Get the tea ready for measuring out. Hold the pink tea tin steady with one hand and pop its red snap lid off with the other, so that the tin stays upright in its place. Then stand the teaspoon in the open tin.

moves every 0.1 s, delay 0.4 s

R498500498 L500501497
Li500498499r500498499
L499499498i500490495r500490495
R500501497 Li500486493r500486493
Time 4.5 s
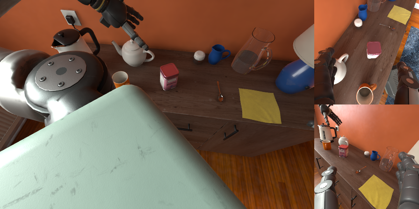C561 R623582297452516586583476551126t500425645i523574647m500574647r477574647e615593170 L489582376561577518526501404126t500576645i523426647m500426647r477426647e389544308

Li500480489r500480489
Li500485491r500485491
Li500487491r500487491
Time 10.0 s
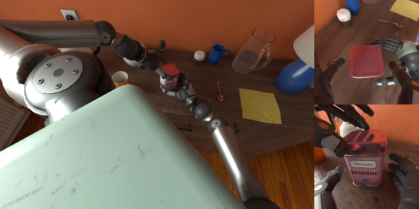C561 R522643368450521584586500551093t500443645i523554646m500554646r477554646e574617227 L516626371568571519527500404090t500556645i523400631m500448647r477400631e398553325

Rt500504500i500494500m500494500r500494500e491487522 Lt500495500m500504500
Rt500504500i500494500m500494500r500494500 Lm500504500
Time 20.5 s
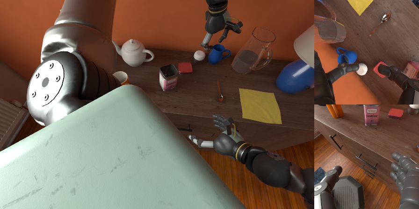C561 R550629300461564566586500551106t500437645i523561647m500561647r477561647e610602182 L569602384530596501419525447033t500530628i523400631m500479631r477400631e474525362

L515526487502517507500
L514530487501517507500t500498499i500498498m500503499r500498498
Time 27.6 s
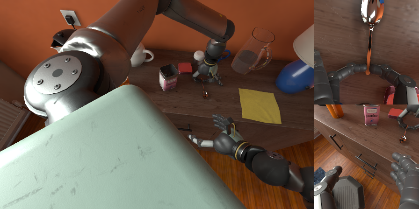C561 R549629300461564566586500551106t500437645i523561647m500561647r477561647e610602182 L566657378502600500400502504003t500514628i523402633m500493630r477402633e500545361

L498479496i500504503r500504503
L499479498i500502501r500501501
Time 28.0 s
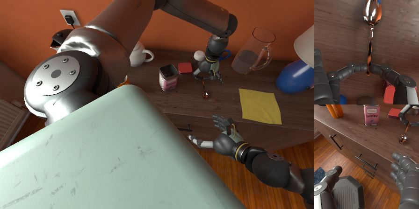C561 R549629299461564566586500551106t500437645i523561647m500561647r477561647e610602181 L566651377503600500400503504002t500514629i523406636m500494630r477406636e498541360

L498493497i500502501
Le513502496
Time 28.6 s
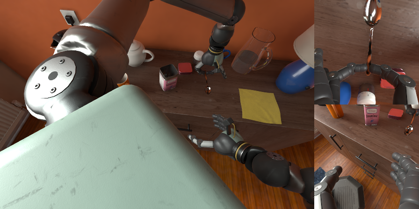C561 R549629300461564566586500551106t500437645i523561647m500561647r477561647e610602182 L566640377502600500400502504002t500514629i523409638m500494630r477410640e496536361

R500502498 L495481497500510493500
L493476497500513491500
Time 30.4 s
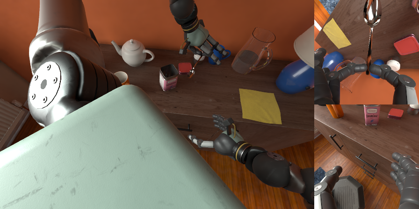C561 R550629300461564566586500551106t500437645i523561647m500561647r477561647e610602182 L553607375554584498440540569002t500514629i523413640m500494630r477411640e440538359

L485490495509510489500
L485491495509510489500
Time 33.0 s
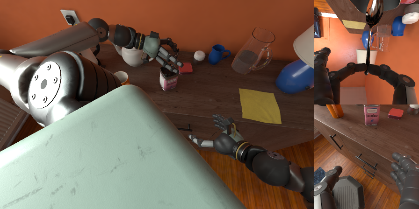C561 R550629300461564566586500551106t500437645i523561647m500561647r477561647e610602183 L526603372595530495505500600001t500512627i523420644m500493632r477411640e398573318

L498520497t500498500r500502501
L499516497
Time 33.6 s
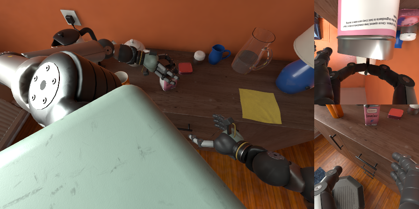C561 R550629300461564566586500551106t500437645i523561647m500561647r477561647e610602182 L525622371595529495505500600000t500511627i523422645m500494632r477416643e400575319

hold
Lt500502500m500498500
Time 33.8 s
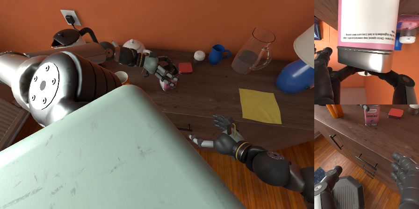C561 R550629300461564566586500551106t500437645i523561647m500561647r477561647e610602182 L524625371595530495505500600000t500511627i523422645m500494632r477417643e400575320

Lt500502500m500498500
Lt500504500i500497499m500496500r500498498
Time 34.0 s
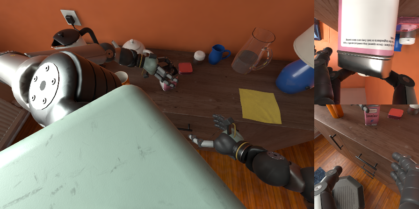C561 R550629300461564566586500551106t500437645i523561647m500561647r477561647e610602182 L524626372595530495505500600000t500511627i523422645m500494632r477417643e400575320

Lt500508501i500487493m500491499r500492494
Lt500510502i500483490m500489499r500491494
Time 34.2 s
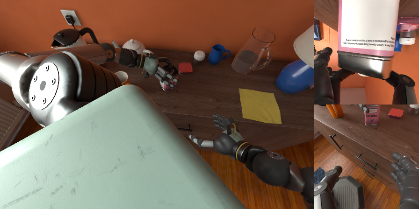C561 R550629300461564566586500551106t500437645i523561647m500561647r477561647e610602182 L524626371595530496505500600001t500511627i523422645m500493632r477416643e400575320

Lt500507502i500483489m500492499r500488492
Li500488491r500488491
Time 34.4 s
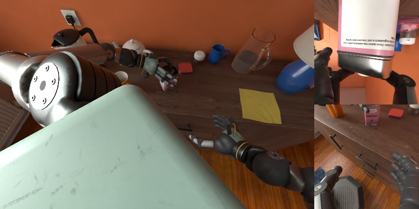C561 R550629300461564566586500551106t500437645i523561647m500561647r477561647e610602183 L524626372595530496505500600002t500512627i523422645m500492632r477416643e400575320

Lt500500501i500492493
Li500495496
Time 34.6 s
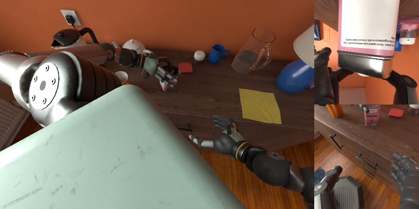C561 R550629300461564566586500551106t500437645i523561647m500561647r477561647e610602183 L524626372595530496505500600008t500515627i523418644m500489632r477414642e400575320

Lr500497497
Li500498499
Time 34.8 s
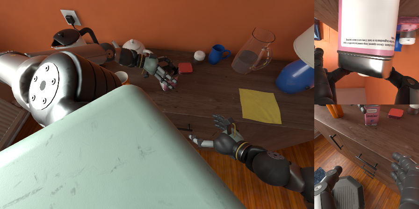C561 R550629300461564566586500551106t500437645i523561647m500561647r477561647e610602183 L524626372595530496505500600020t500521628i523407637m500482631r477407637e400575320

Lr500497497
hold
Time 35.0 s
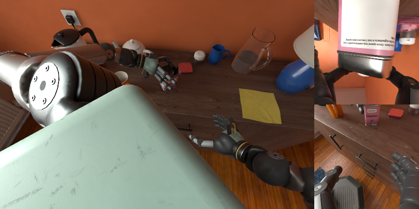C561 R550629300461564566586500551106t500437645i523561647m500561647r477561647e610602183 L524626372595530496505500600022t500522629i523401632m500481631r477401632e400575320

Li500499499
hold
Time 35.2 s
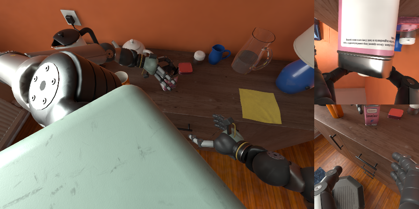C561 R550629300461564566586500551106t500437645i523561647m500561647r477561647e610602183 L524626372595530496505500600022t500521629i523398630m500481631r477400631e400575320

L499498498t500502500m500498500
L498490498t500505500i500498498m500495500
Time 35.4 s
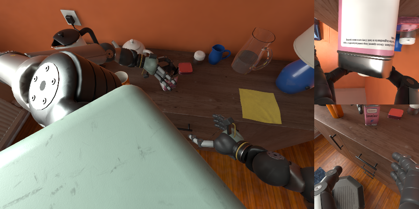C561 R550629300461564566586500551106t500437645i523561647m500561647r477561647e610602183 L524626372595530496505500600022t500521629i523399631m500481631r477400632e400575320

L495482497t500507500m500493500
L488475497500500502500e501494505
L481472497500500505500e498491502
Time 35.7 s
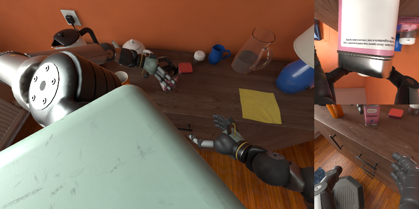C561 R550629300461564566586500551106t500437645i523561647m500561647r477561647e610602183 L524626372595530496505500600022t500521629i523399631m500481631r477400631e400575320

L473473498500500508500
L468477499500500511500
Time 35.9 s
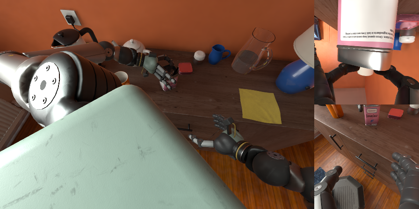C561 R550629300461564566586500551106t500437645i523561647m500561647r477561647e610602182 L524623372595530496505499600027t500523629i523399631m500478631r477400631e400574320

L468481499500500511500
L471485499500500510500
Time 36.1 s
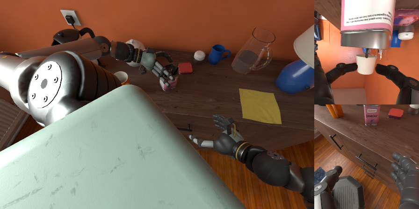C561 R550629300461564566586500551106t500437645i523561647m500561647r477561647e610602182 L521618372595532496505499600034t500527629i523399631m500475631r477400631e398573317

L475487500500501509500
L478488500500501508500e504487515
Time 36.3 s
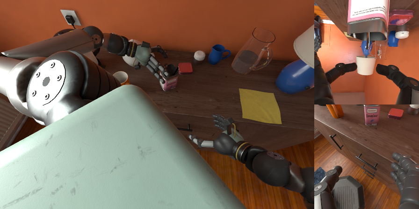C561 R550629300461564566586500551106t500437645i523561647m500561647r477561647e610602182 L514612372592539496504499600035t500527629i523399631m500474631r477400631e395570314

L482489499500500507500e505491517
L486491498500500505500
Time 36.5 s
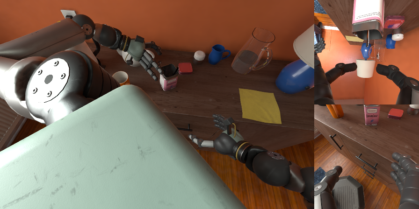C561 R550629301461564566586500551106t500437645i523561647m500561647r477561647e611602183 L507609372589546497504499600036t500528629i523399631m500474631r477400631e393566311

L492494498
hold
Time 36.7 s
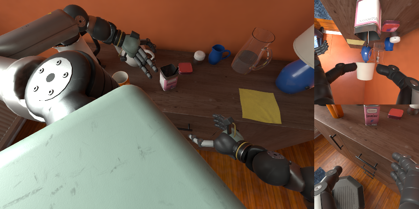C561 R550629301461564566586500551106t500437645i523561647m500561647r477561647e611602183 L502606373585552496505499600036t500528629i523399631m500474631r477400631e392563310

hold
hold
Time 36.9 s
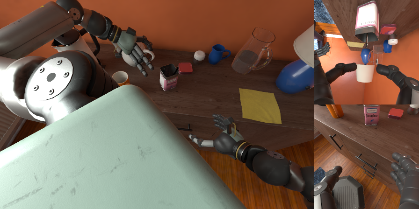C561 R550629301461564566586500551106t500437645i523561647m500561647r477561647e611602183 L498604373583556497504500600036t500528629i523399631m500474631r477400631e391562309

hold
hold
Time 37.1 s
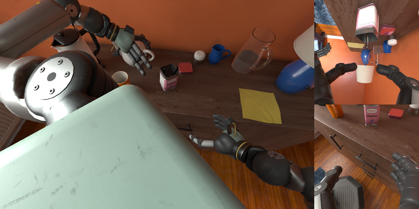C561 R550629301461564566586500551106t500437645i523561647m500561647r477561647e611602183 L497603373582557497504500600036t500528629i523399631m500474631r477400631e391561308

hold
hold
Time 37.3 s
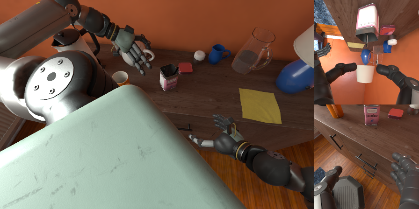C561 R550629301461564566586500551106t500437645i523561647m500561647r477561647e611602183 L497603373582557496505500600036t500528629i523399631m500474631r477400631e391561308

hold
hold
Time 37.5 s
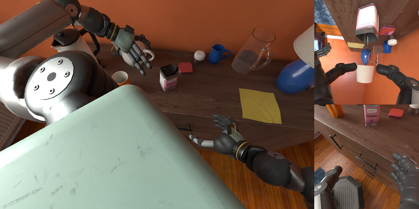C561 R550629301461564566586500551106t500437645i523561647m500561647r477561647e611602183 L497603373582557496505500600036t500528629i523399631m500474631r477400631e391561308

hold
hold
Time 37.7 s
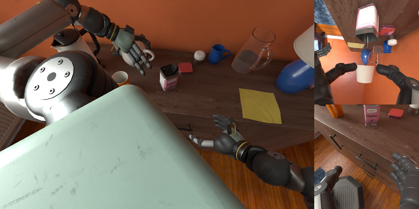C561 R550629301461564566586500551106t500437645i523561647m500561647r477561647e611602183 L497603373582557496505500600036t500528629i523399631m500474631r477400631e391561308

hold
hold
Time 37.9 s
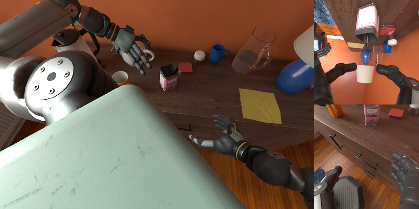C561 R550629301461564566586500551106t500437645i523561647m500561647r477561647e611602183 L497603373582557496505500600036t500528629i523399631m500474631r477400631e391561308

done
